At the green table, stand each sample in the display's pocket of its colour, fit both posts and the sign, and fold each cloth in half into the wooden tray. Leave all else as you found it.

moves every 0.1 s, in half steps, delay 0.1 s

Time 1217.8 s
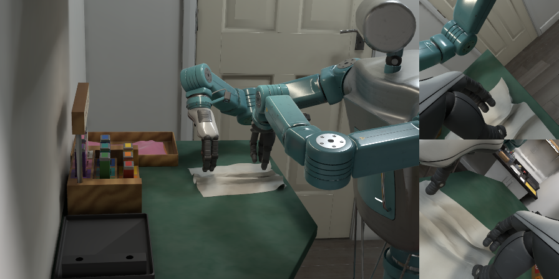C518 R505638621500600500520500402034t515522624i521570625m504572625e535620694 L540637628500600500518500402036t515479624i521429626m504428625e564602537

R501502503i500499500m500497500 L497502501500502500500t500499500i500502500m500501500
Rt500506499i500495499 L500502500t500499500i500502500m500501500
Rt500501500i500499500 Lt500493499i500505499m500503500
Ri500501500 Lt500501500i500501500m500499500
Rt500499500 Lt500494499i500503499m500502500
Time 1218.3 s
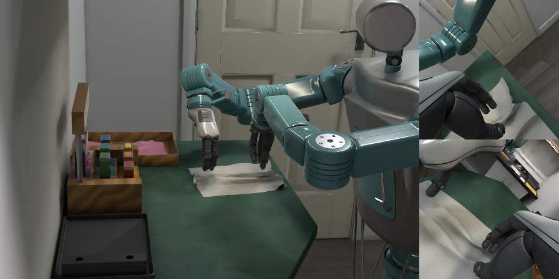C518 R505638622500600500520500402027t515526624i521567625m504568625e536620695 L539638628500600500517500402025t515473624i521435625m504432625e563602537

Lt500502501i500497501m500500501
Rt500497501i500505501m500497498
Rt499486502i498515502m501485488
Rt500475502i496528501m501478472 Li500499500
Rt500471499i495530498m501482460
Rt501478497i496519497m501491467
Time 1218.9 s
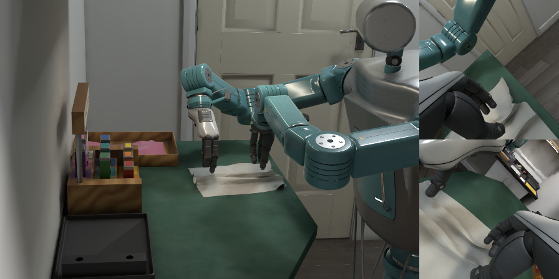C518 R505638622500600500520500402041t515512627i519584628m505553612e536620695 L539638628500600500518500402027t515475624i521432626m504432626e563602537

R500500500500502500500t500485497i498510497m501497482
Rt500492498m501498493
Rm500499494
hold
Rt500507502i500498501
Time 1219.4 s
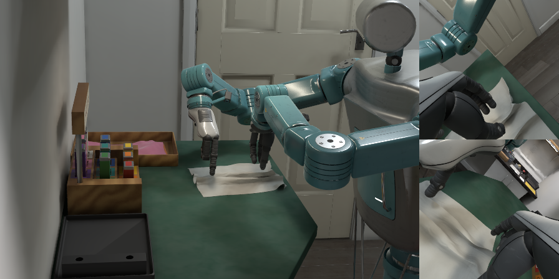C518 R505638622500600500519500402072t515488623i516605624m506543577e536620695 L539638628500600500518500402028t515475625i521432625m504432626e563602537

R499500502t500512501i499492501
R496498505500502500500t500511501i499489501
R492494508500506500500t500511500i500488501
R488490512500510500500t500511500i500488500
R485488515500514500500t500512500i500488500
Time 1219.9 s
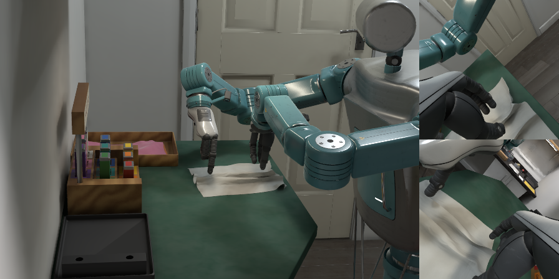C518 R504637623500600500517500402053t515500625i515594625m506543574e536620696 L539638628500600500518500402028t515475625i521432625m504432626e563602537

R483488519500516500500t500502500i500501500
R480486522500520500500t500506500i500496500m500500499
R477484523500522500500t500500499i500498500m501500500
R474482524500524500500t500503500i500497500
R474482526500526500500t500499500i500499500
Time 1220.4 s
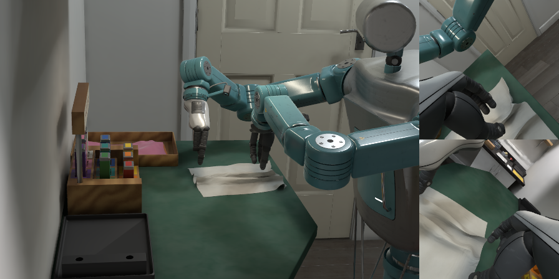C518 R499634628500600500501500400038t515511624i515584626m506543574e536618700 L539638628500600500518500402028t515475625i521432625m504432626e563602537

R473484528500528500500t500508500i500491500m500500499
R470484529500530500500t500501500i500499500m499500500
R468486528500532500500t500503500i500497500
R468486528500534500500t500499500i500502500
R469488526499534502500t500499500
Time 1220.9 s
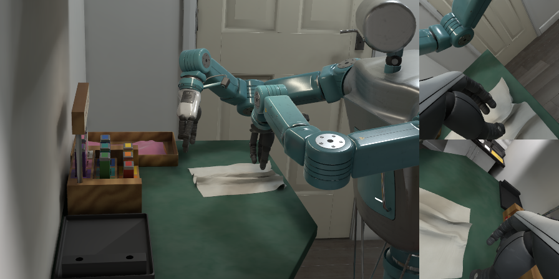C518 R492629635501600500475500403033t515514624i515580626m506543574e537616704 L539638628500600500518500402028t515475625i521432625m504432626e563602537

R469488526501534503500
R467490525502536501500
R466492523500536500500
R466494523500536500500
R466496523500536500500
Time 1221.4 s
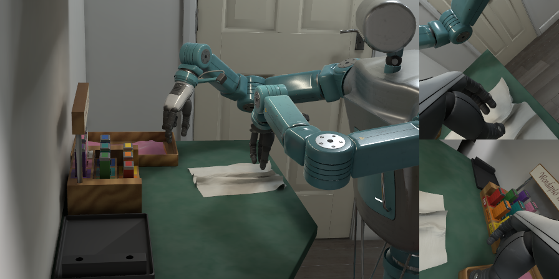C518 R483626642500600500445500416034t515513624i515580626m506543574e537614707 L539638628500600500518500402028t515475625i521432625m504432626e563602537

R465498520500536500500
R462500516500534500500
R461500514502534501500
R461502514502534501500
R462506512499532502500
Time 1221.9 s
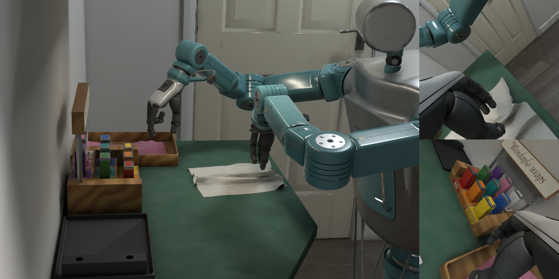C518 R473626647500600500421500439034t515513624i515580626m506543574e536612706 L539638628500600500518500402028t515475625i521432625m504432626e563602537

R461508509499530502500
R460508507502530501500
R461508505502528501500
R463510506500526500500
R463510504499524502500
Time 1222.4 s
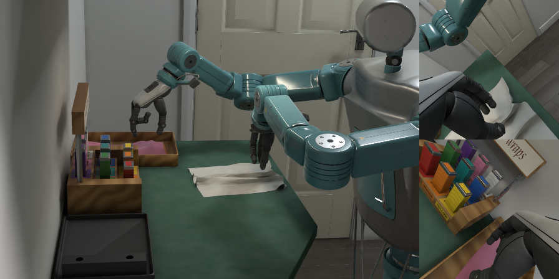C518 R463628649500600500407500463034t515513624i515580626m506543574e534611701 L539638628500600500518500402028t515475625i521432625m504432626e563602537

R467510501499520502500
R470510500500518500500
R473508502502516501500
R478506499502512501500
R486506498499508502500
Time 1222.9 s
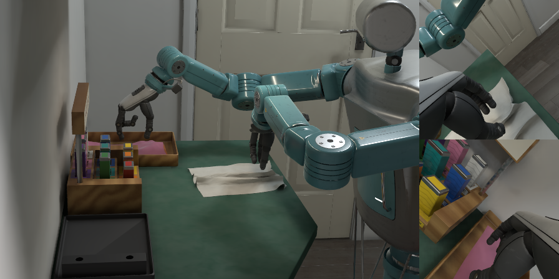C518 R454630650501600500402501481034t515513624i515580626m506543574e532609695 L539638628500600500518500402028t515475625i521432625m504432626e563602537

R492504499499506502500
R495502502
hold
hold
hold
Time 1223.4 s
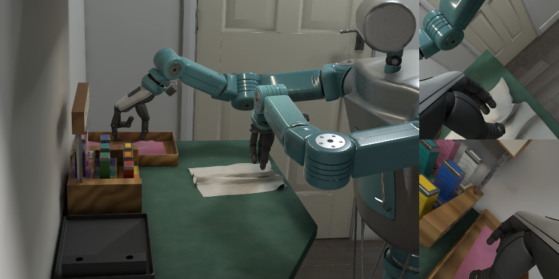C518 R452631650500600500401500486034t515513624i515580626m506543574e532608693 L539638628500600500518500402028t515475625i521432625m504432626e563602537

Lt500501500i500498500m500500499
Lt500508501i499490502m500507495
Lt500520502i497477502m501521478
Lt500531500i496472500m502524462
Lt500526498i495476497m502515459
Lt500519496i497484496m501504475
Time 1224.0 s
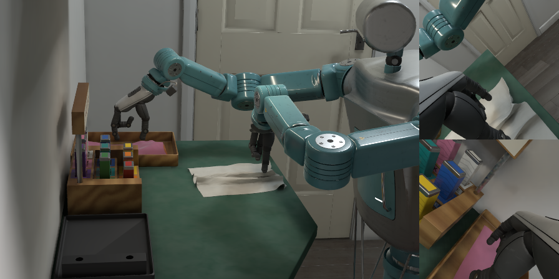C518 R452631650500600500401500486034t515513624i515580626m506543574e532609693 L539638628500600500518500402053t515499626i518406627m506456595e563602537

Lm500501489
Lm500500495
Lm500500496
Lt500501500
hold
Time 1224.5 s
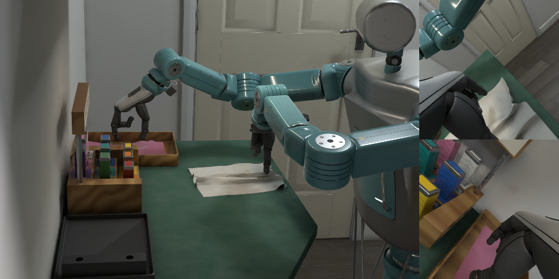C518 R452631650500600500401500486034t515513624i515580626m506543574e532609693 L539638628500600500518500402071t515512623i516394624m506457575e563602537

hold
L499500497500498500500t500489502i499505502
L500500496500496500500t500488502i499510502
L499498493501492498500t500489501i500511501
L497498488501490498500t500489500i500512500
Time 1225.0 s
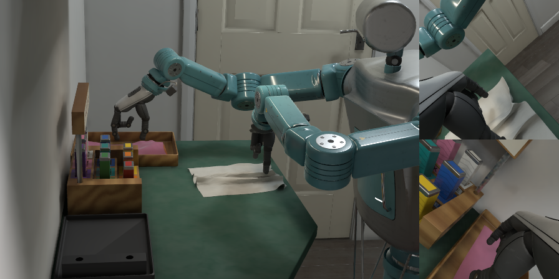C518 R452631650500600500401500486034t515513624i515580626m506543574e532609693 L539638628500600500520500402058t515503625i515402626m506457575e564602537

L495496482503486499500t500490500i500510500
L495496481503484499500t500490500i500512500
L495494476503480499500t500499500i500502500
L494494473503478499500t500493500i500508500m500500498
L494494469503474499500t500498500i500503500m500500499
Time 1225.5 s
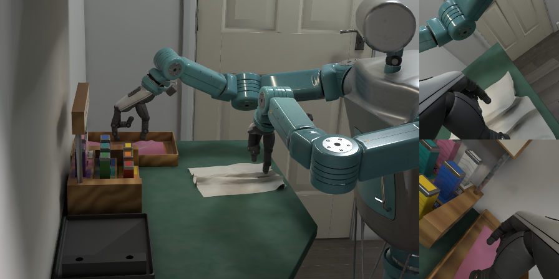C518 R452631650500600500401500486034t515513624i515580626m506543574e532609693 L538636623501600502534502406040t515492625i515416626m506457575e566602532

L494494469503472499500
L493492466503472499500t500501500i500501500m500500501
L492492464501470498500t500493499i500509499m500500499
L491492459502468496500t500500499i500500499m500500501e518488469
L491492459503466497500t500497500i500502500
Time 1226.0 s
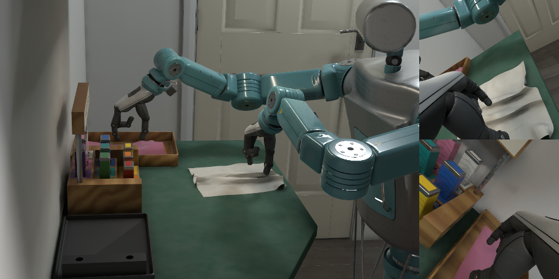C518 R452631650500600500401500486034t515513624i515580626m506543574e532609693 L536635614502600505558503418030t515486624i515424625m506457573e570601524

L491492459503464497500t500502500i500495500
L491492459503464497500
L490490457503464499500
L491490455503464499500
L491490455503464497500
